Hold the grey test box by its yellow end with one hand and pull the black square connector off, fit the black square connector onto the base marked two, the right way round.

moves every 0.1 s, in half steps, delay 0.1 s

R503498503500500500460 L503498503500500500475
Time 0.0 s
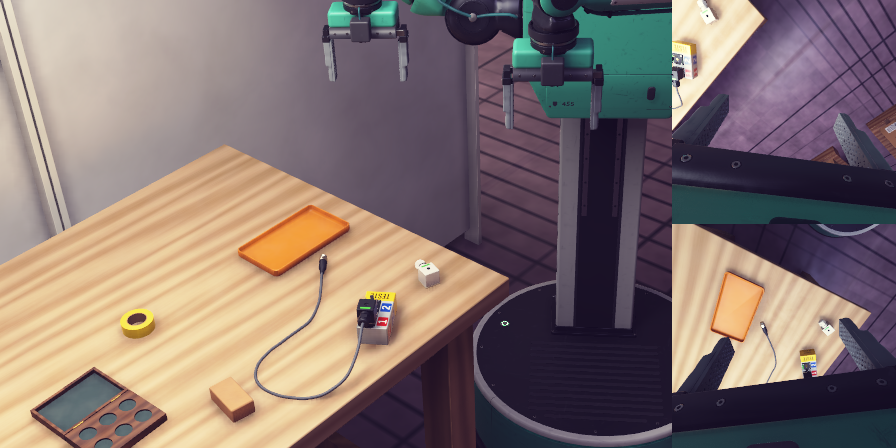C534 R499714677500600500599500483110e468667765 L566707610500600499599500484110e655665634

R503502495500500500460 L498504504498502501500
R500508482500500500460 L491514508493504504500
R498516460500500500480 L477532514485508507500
R496526439 L463548518479512509500
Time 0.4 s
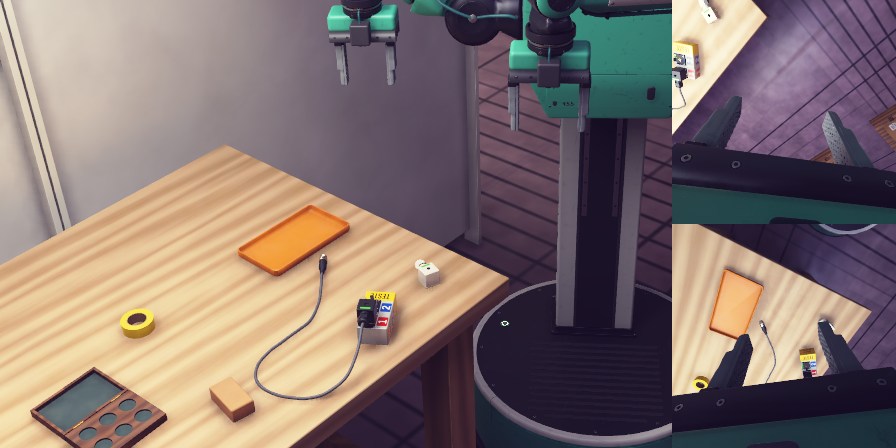C534 R499716674500600500599500483060e468666763 L564709611498600496598501482085e655665634

R494538414500502500500 L448566525475516510500
R491546398 L437576531472518513500
R492550390 L433582535470520514500
R491550386 L430586538469520513500
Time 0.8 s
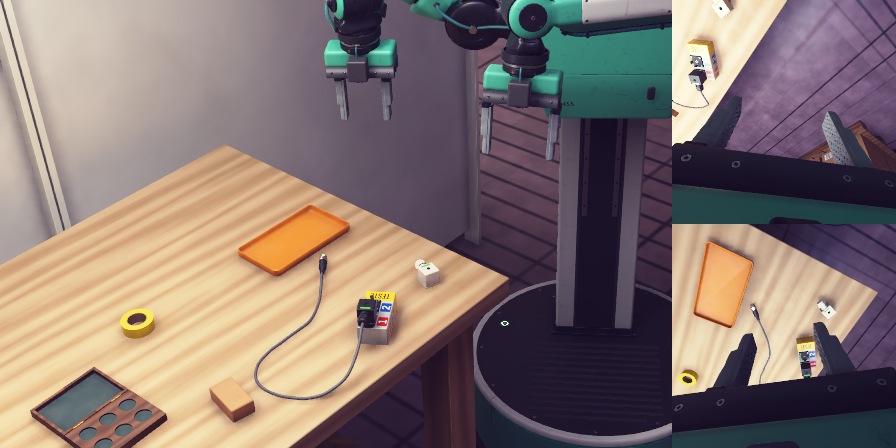C534 R497724656500600501598500482060e470659747 L552723616489597479595504470085e652667634

R491550386497502500500 L430586538469518513500e446512511
R489552384 L430586540470518514500
R489552384 L430584540470520514500
R491552383e515532381 L428586539470520514500
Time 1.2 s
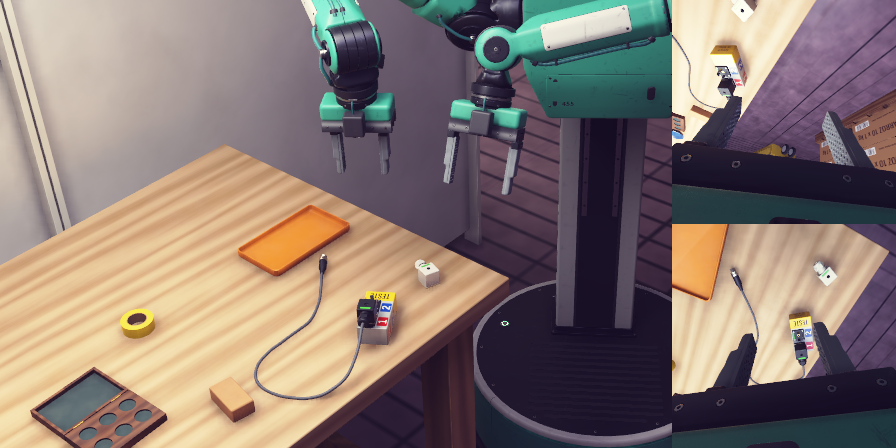C534 R494735632500600501598500482060e473656722 L537742624476589461590504456085e642670636

R491552383e508552384 L428586532470518514500
R489556387496502501500e507564390 L430590522470518514500e423550517
R490566404e513558403 L436588504473516512500e441586495
R495578426498502501500e518554415 L446584488478514511500e463624474
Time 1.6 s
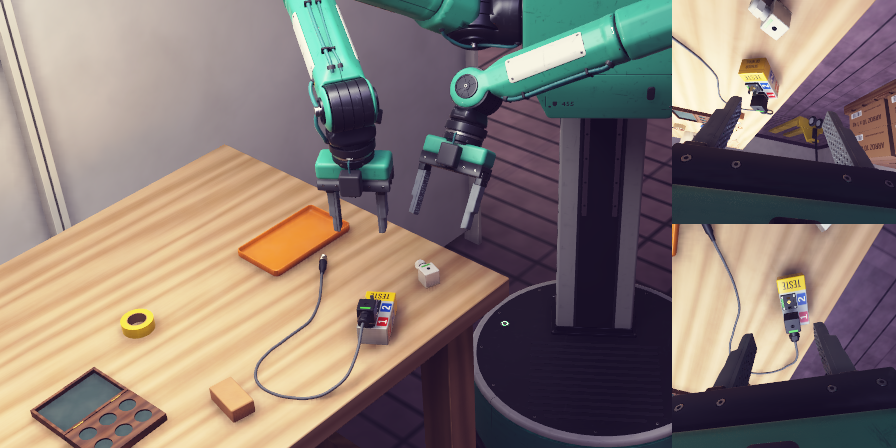C534 R492747608500600501598500481060e476664698 L522760629463577448582502443085e627677640

R499580452 L458574475486508509500e482632468
R501574473 L472562469491504505500e488612479
R501556492 L480544475e491584489
R501536502 L489528483e495558494
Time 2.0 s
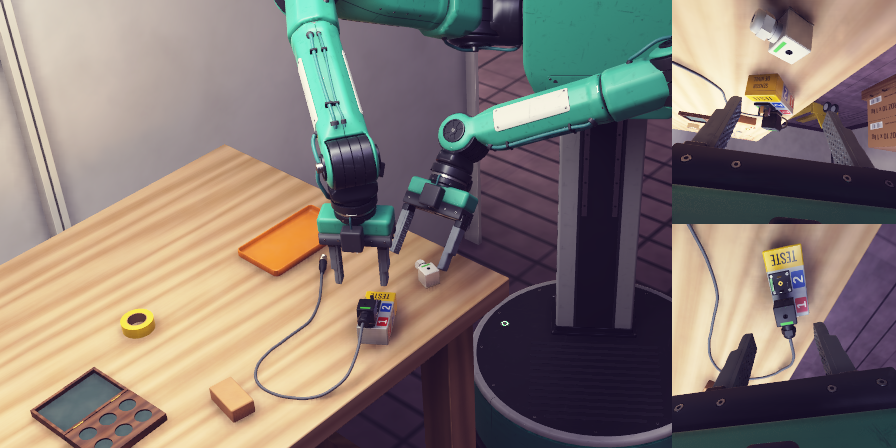C534 R492764598500600501598500481060e479674685 L513775624457570444579500439085e621700635

R501518504 L495514491e499538496
Le499518498
hold
hold
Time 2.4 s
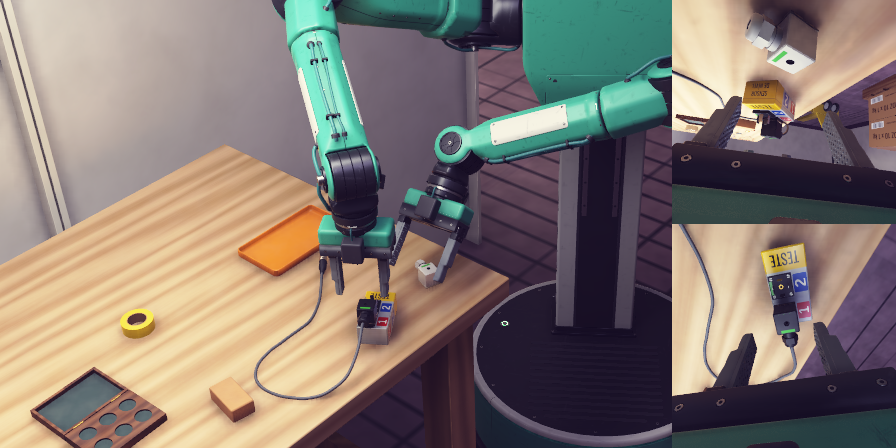C534 R491768598500600500598500481060e479676684 L512778622456570443579500439085e621708634

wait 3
R504496502 L504496502
hold
L504496502
R503496503
hold
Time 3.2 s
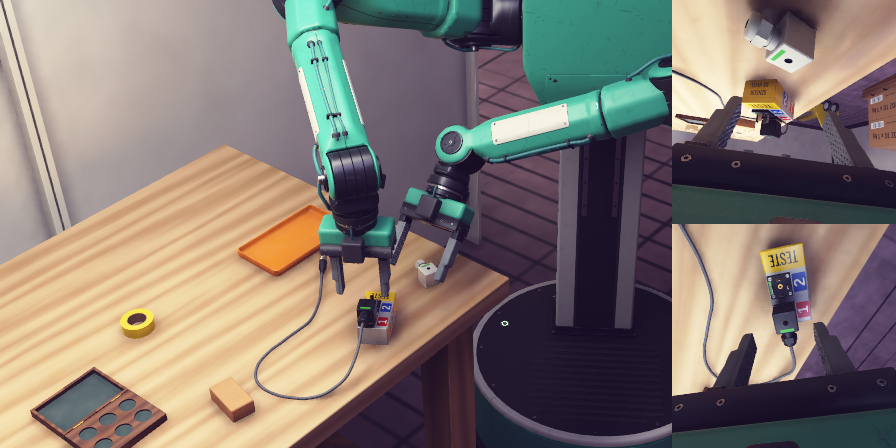C534 R492767598500600500598500481060e479676684 L512778622456570443579500439085e621707634

R503498503500500500490
R503508503
R504518502
R504528502
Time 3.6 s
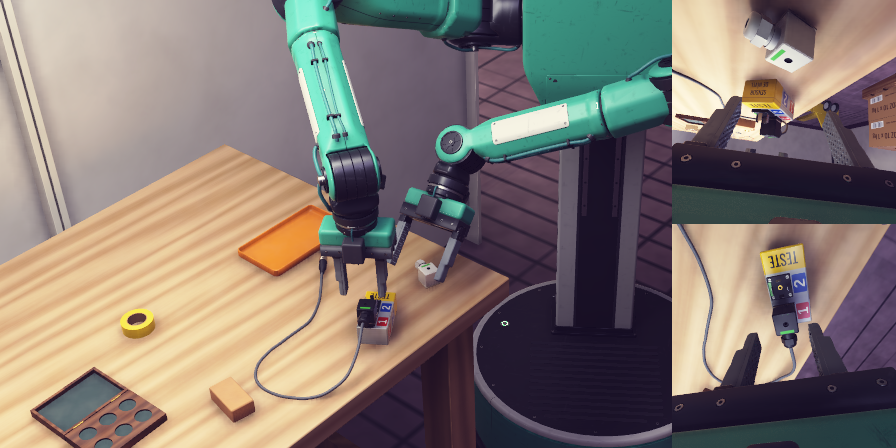C534 R492768599500600500598500481050e479676684 L512778622456570443579500439085e621707634

R504532502
R504536505497498500500
R505534503
R504526505500500500500
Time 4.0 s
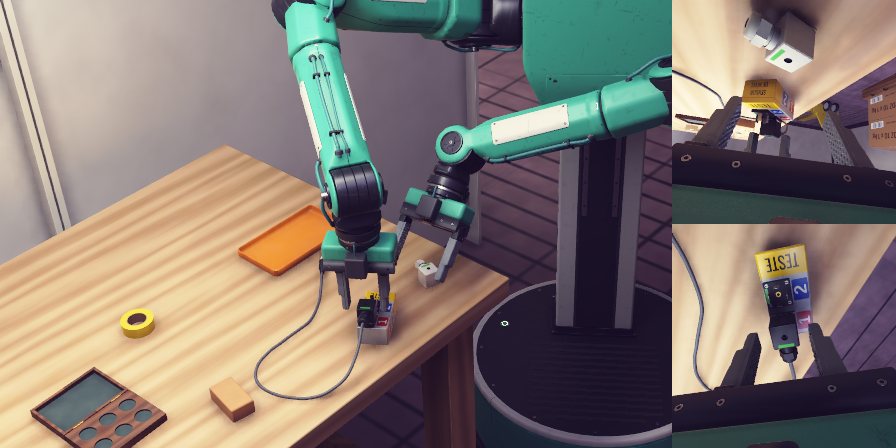C534 R492776599500600500598500481050e478679682 L512778622456570443579500439085e621707634

R504516502
R504508502
hold
hold
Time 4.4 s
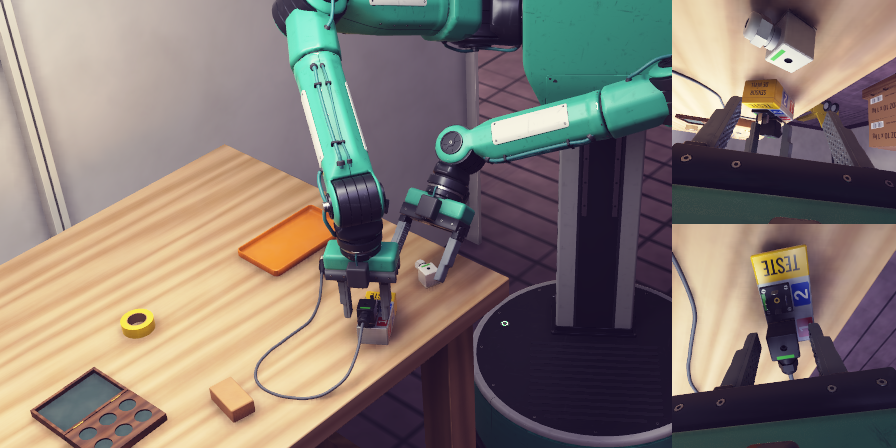C534 R492780599500600500598500481050e478681681 L512778622456570443579500439085e621707634

R501496502500500500460
R501496502500500500460
R501496502500500500460
hold
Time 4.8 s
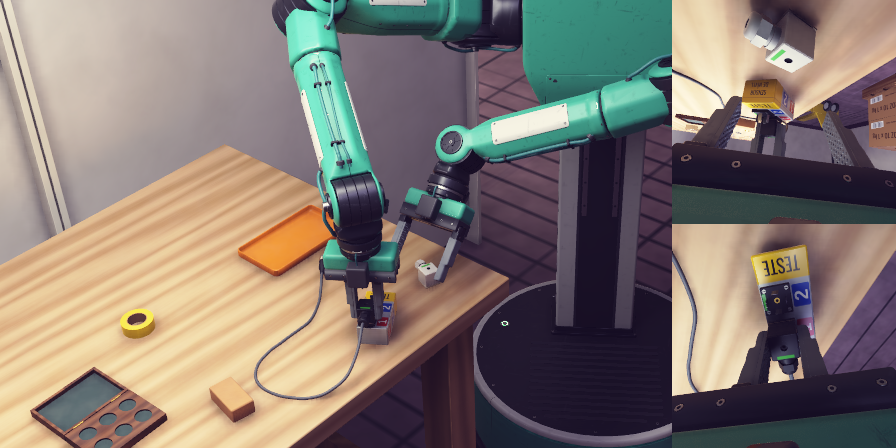C534 R492779599500600500598500481027e478681681 L512778622456570443579500439085e621707634

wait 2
R503498503498502501500
R505498506498508501500
R508498509500516500500
R512498514500524500500
R514498517500528500500
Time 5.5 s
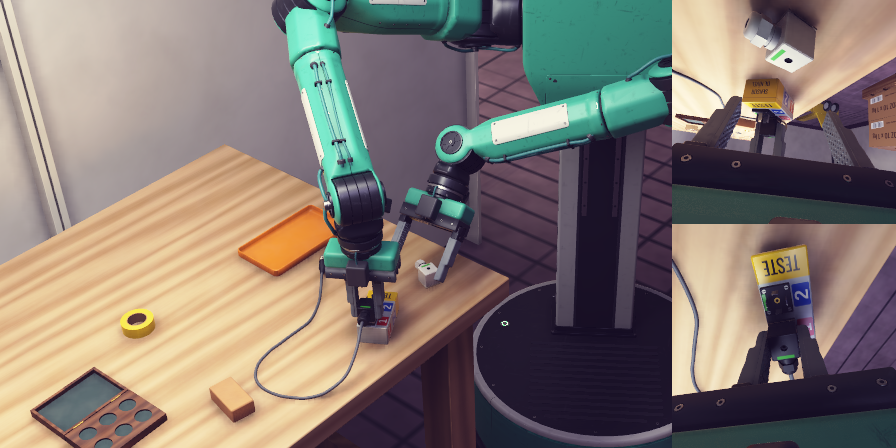C534 R493779600500600500597500476027e478680681 L512778622456570443579500439085e621707634

R515496521500532500500
R515496521500532500500
R514496520500532500500
R513498518500530500500
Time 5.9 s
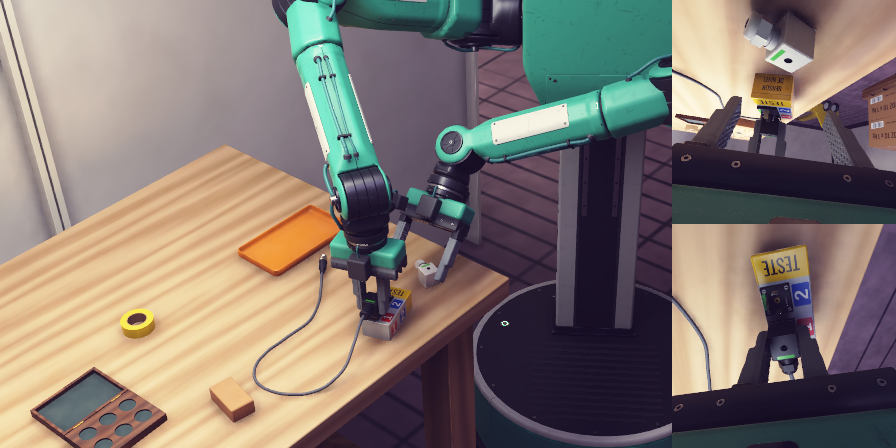C534 R495779603500600499591500458027e479677683 L512778622456570443579500439085e621707634

R513496515500526500500
R509496511500518500500e499504498
Re496510498
R503498503500502500500
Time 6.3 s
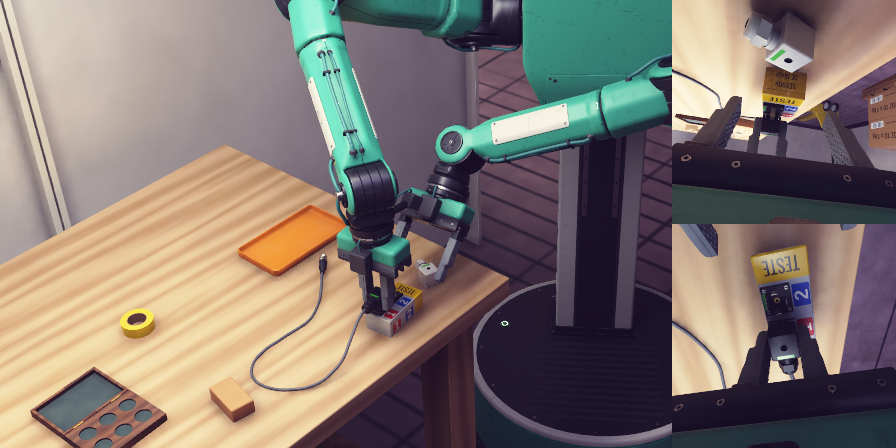C534 R497779606500600499580500440027e479675684 L512778622456570443579500439085e621707634

hold
hold
L500506497500500500490
L495514491500502500500
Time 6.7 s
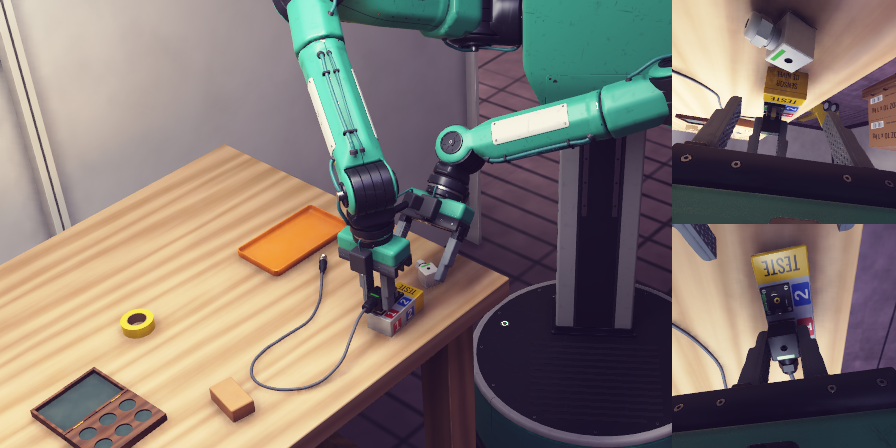C534 R497779606500600499579500439027e479675684 L512778622456570443579500439085e621707634

L488524486
L486530483
L487532482
L489528481501502502485
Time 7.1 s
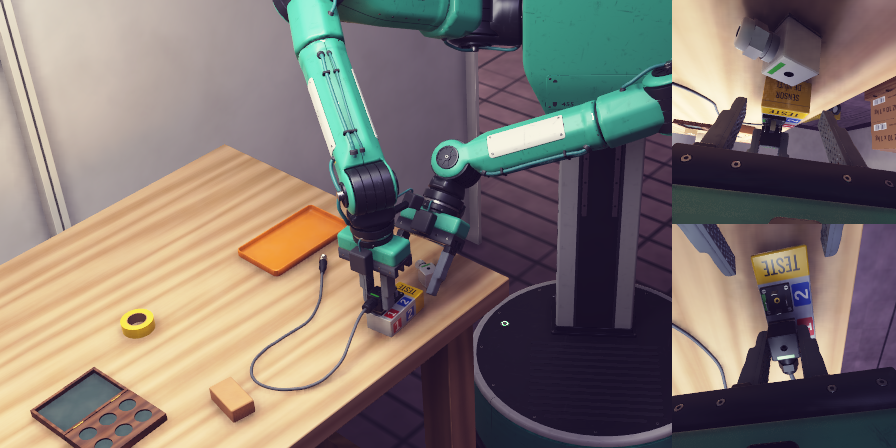C534 R497779606500600499579500439027e479675684 L509784619456570444579500438075e620711635

L490522485
Re502506493 L494514489e495532504
L497508497e498526501
Le500516500
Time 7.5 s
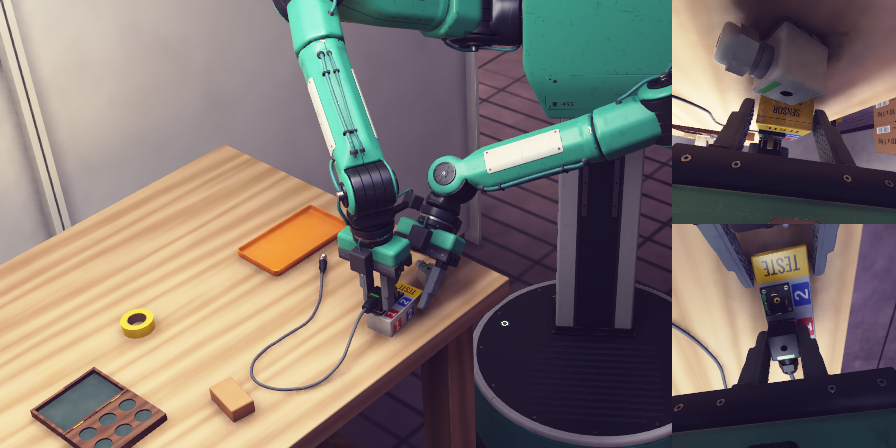C534 R497779606500600499579500439027e479675684 L507789616455570445578500437060e618716635

hold
L503498503498500501460
L503496503498500501460
L503496503500500500460
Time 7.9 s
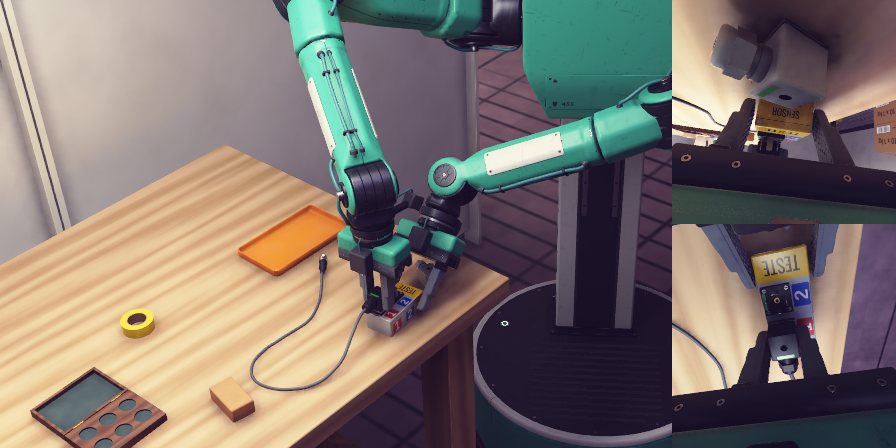C534 R497779606500600499579500439027e479675684 L507789616455570444578500437050e619718635

L501496502500500500490
L501498502500500500490
L503498500500500500490
hold
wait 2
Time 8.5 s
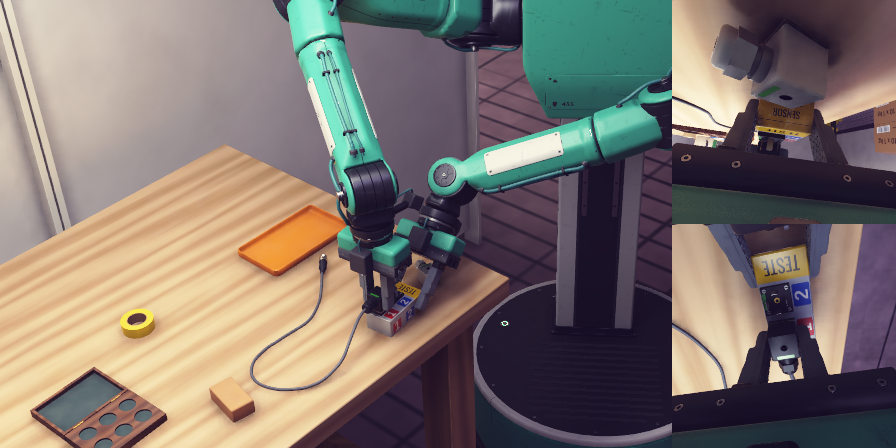C534 R497779606500600499579500439027e479675684 L507789616455570444578500437049e619718635

hold
L501502502
L501506502
L503512503
L503516503
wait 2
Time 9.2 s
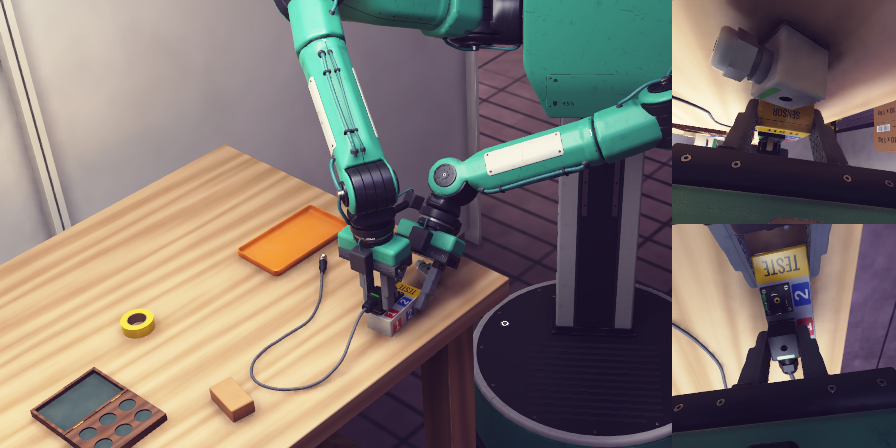C534 R497779606500600499579500439027e479675684 L507789616455569444578500438049e618718635

hold
R501496502
R500492500498500501500
R500488500494500502500
R500488500491500502500
R500488497489500499500 L503518500
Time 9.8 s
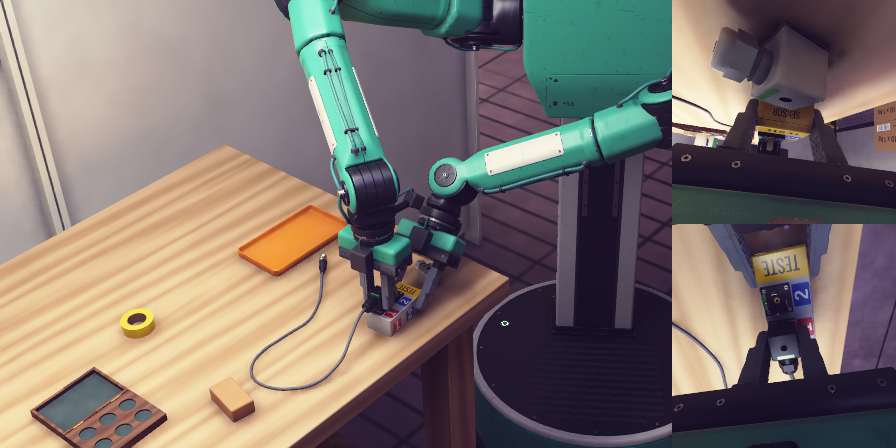C534 R497779606499600498579499439027e479675684 L507789616454569443578500437049e618718635

R500490497487500497500
R500490497494500499500
R500490497505500503500
R500492497514500504500 L503518500
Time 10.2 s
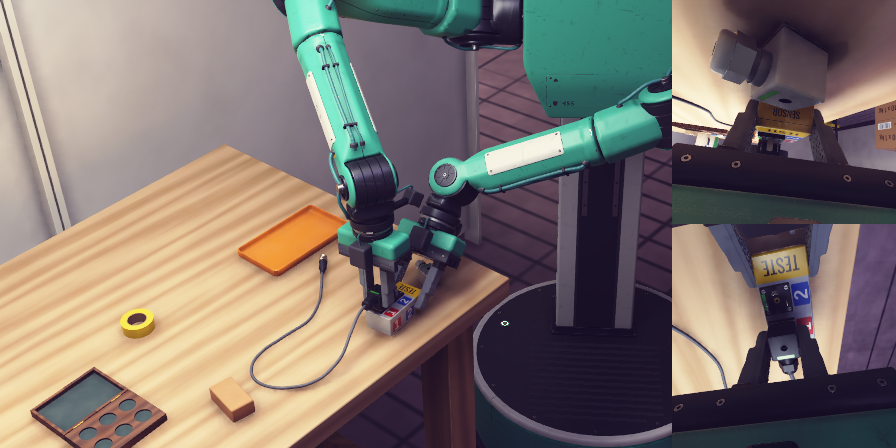C534 R497779606500600493579496439027e478674686 L507789616454568443578500437049e619718635

R500490497519500505500
hold
R500490500496500501500
R500490500482500497500
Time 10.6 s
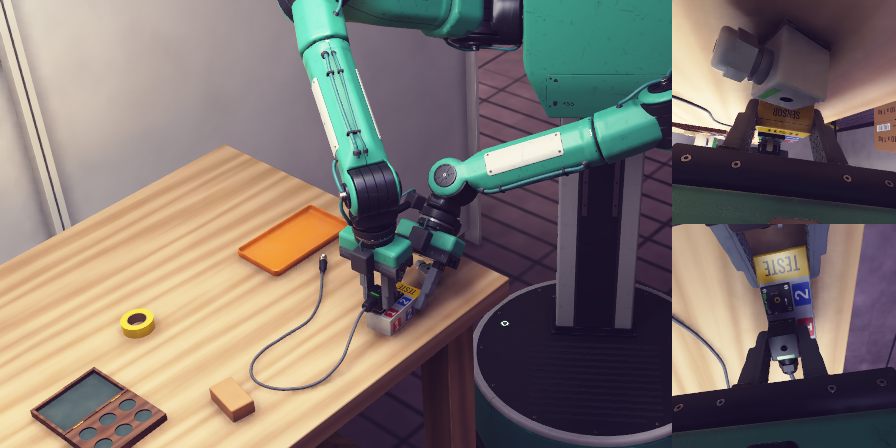C534 R497779606498600504579504439027e481675682 L507789615455569444578501438049e618718635

R500492500478500495500 L503518503
R502492499487500497500
R502492499504500502500
R500492497517500504500 L504518502
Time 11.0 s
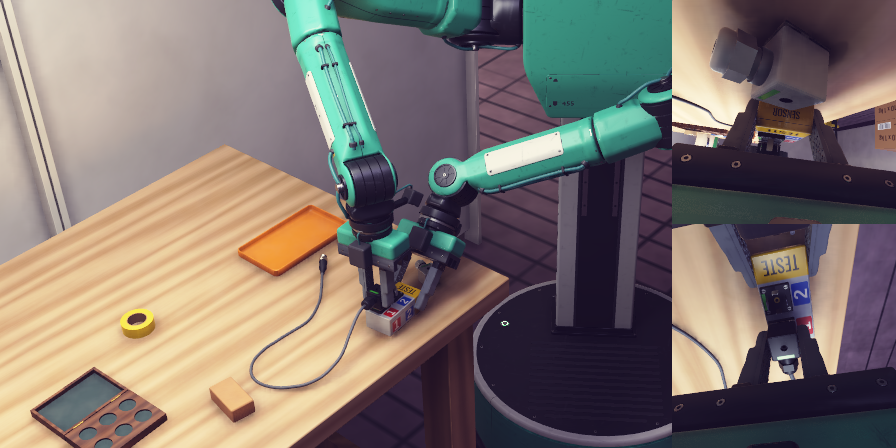C534 R497778606500600493579495439027e477674687 L507789616454568443578500437049e618718635

R502492499521500506500
R500492500511500504500
R500492500494500499500
R500492500482500497500
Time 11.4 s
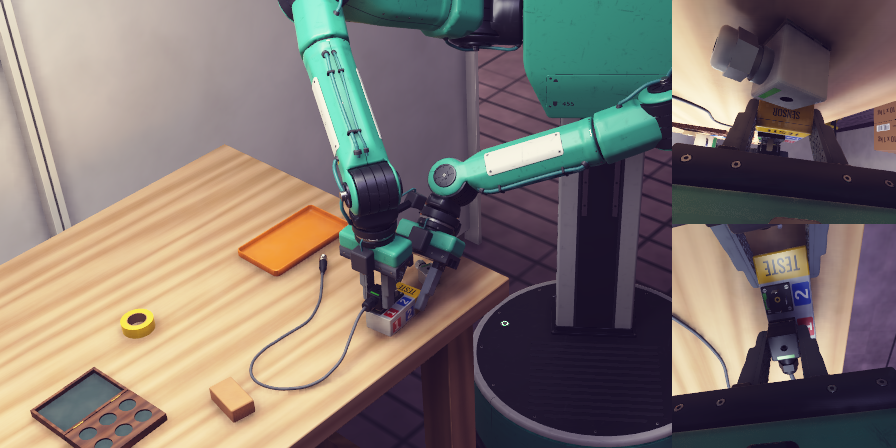C534 R497778606497600503579504439027e481675682 L507789615455569444578501438049e618718635

R500492500478500495500
R502492499487500497500
R502492499504500502500
R500492497517500504500
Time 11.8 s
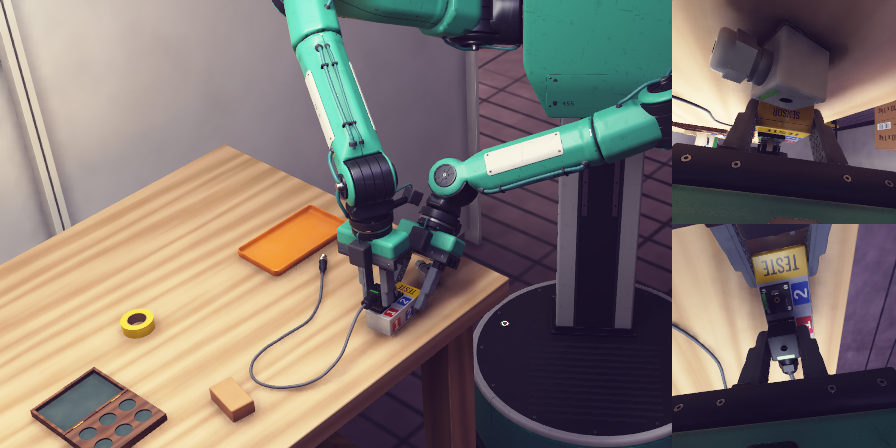C534 R497778606500600492579495439027e477674687 L507789615454568443578500437049e618718635

R500492500522500505500
R500492500
R500492500496500501500
R500492500480500498500
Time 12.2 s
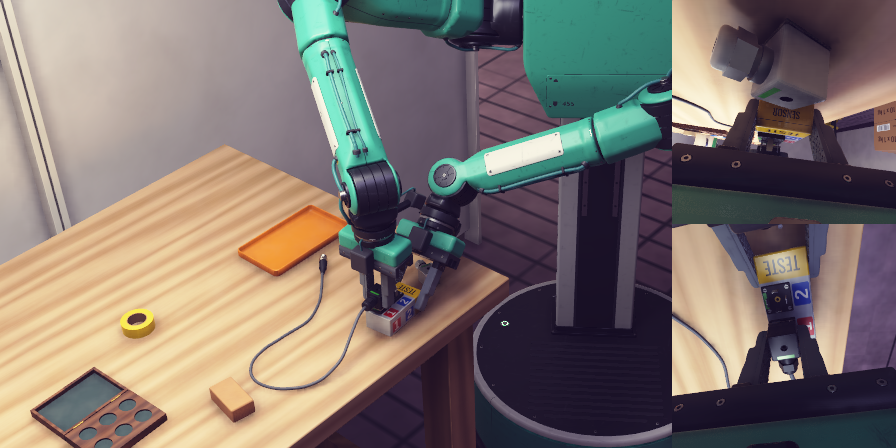C534 R497778606498600504579504439027e481675682 L507789615455569444578501438049e618718635

R500492500475500495500
R500492500485500497500
R499494498504500502500
R500494497519500505500
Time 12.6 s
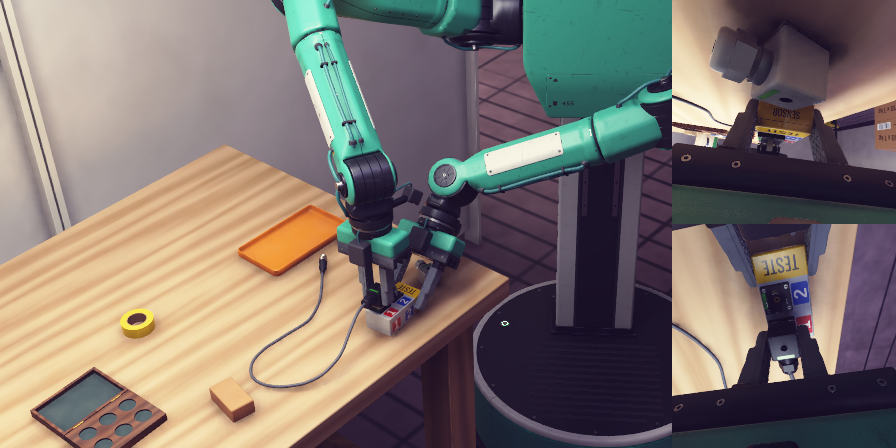C534 R497778606500600492579495439027e477674687 L507789615454568443578500437049e618718635

R502494499524500506500
R500492500
R500492500494500499500
R500492500481500495500
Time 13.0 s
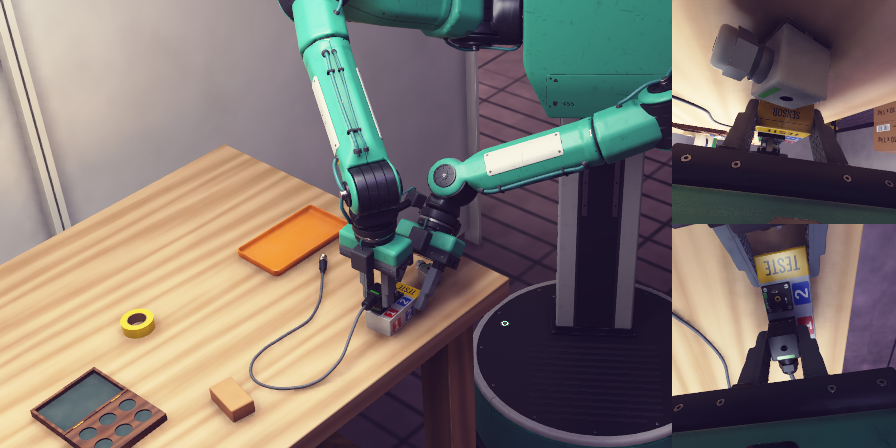C534 R497778606497600504579505439027e481675682 L507789615455569444578501438049e618718635

R500492500475500495500
hold
R500494500504500502500
R500494497519500505500
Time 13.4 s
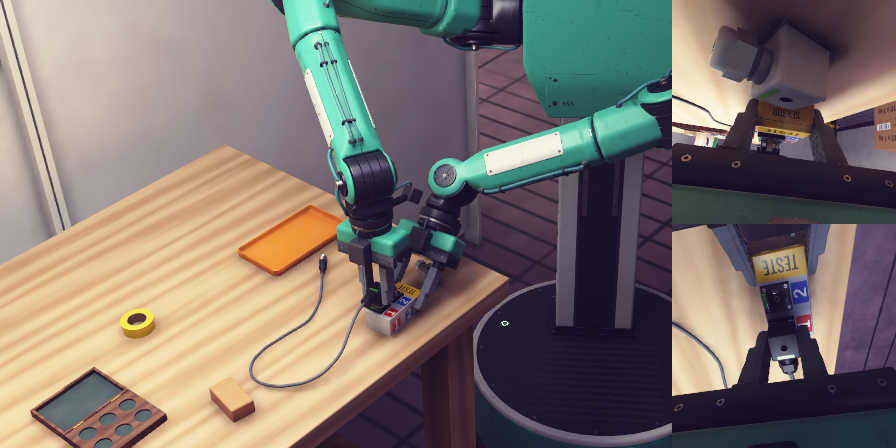C534 R497777606500600491579494439027e477674688 L507789615454569443578500437049e618718635

R500492500525500508500
hold
R501494502494500499500
R503498503485500497500
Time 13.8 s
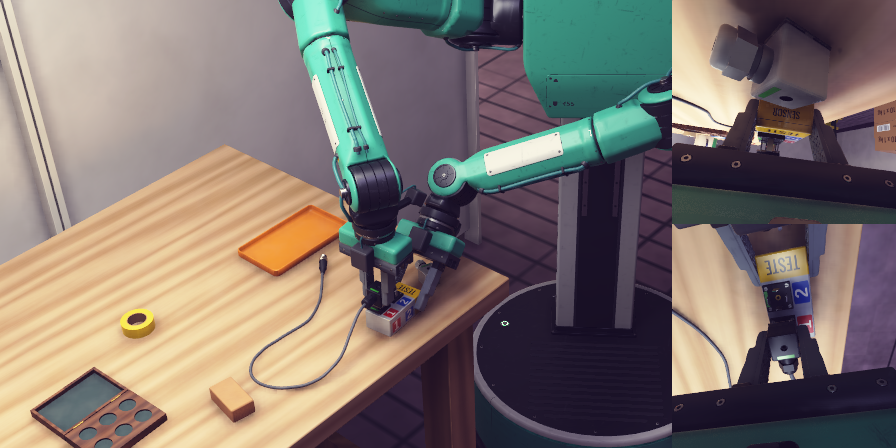C534 R497776606497600505579505439027e481674682 L507789615455569444578500438049e618718635

hold
R503498503497500500500
hold
R501500502
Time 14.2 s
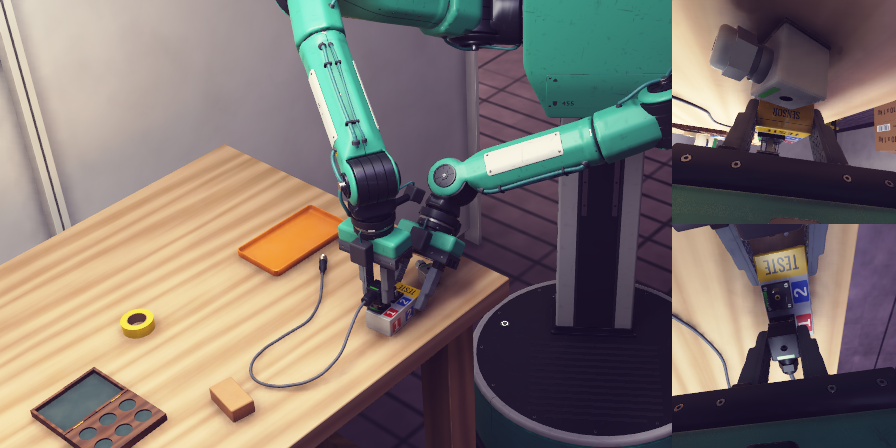C534 R497776606498600497579500439027e479674685 L507789615455569444578500437049e618718635

R501498502
R501492502
R501488502
R503486500
R503488500500502500500
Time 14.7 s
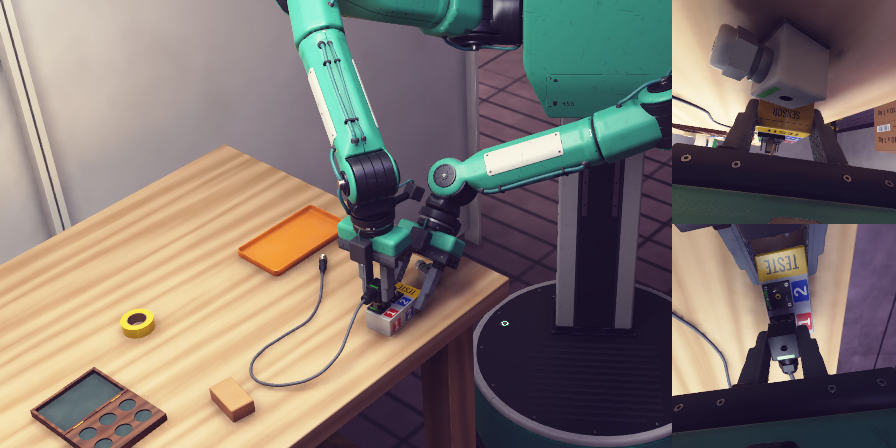C534 R497775606498600498579500439027e479673686 L507789615455569444578500437049e618718635

R503492500500506500500 L504516505503500497500
R503494503500516500500 L504514505505500496500
R505496506502532499500e496506501 L504512505505500496500
R508494509502546499500e493510504 L504510505505500496500
